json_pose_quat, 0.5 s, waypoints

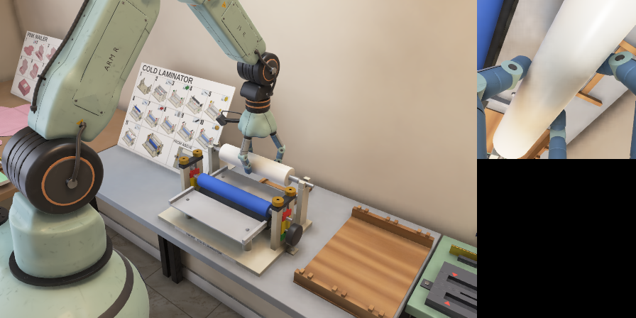R 456 -49 135, 0 -1 -100, 100 0 0, 64, tips 0 -34 148, 37 23 147, -37 23 147. Base. Camera -254 -571 644, 67 55 -49, 63 -77 0
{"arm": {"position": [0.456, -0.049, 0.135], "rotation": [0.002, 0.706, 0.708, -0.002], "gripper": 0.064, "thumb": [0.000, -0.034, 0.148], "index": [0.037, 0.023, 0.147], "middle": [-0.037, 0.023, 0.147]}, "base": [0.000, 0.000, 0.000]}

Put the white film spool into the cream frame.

{"arm": {"position": [0.456, -0.048, 0.134], "gripper": 0.093, "thumb": [0.000, -0.048, 0.147], "index": [0.050, 0.031, 0.147], "middle": [-0.050, 0.031, 0.147]}}
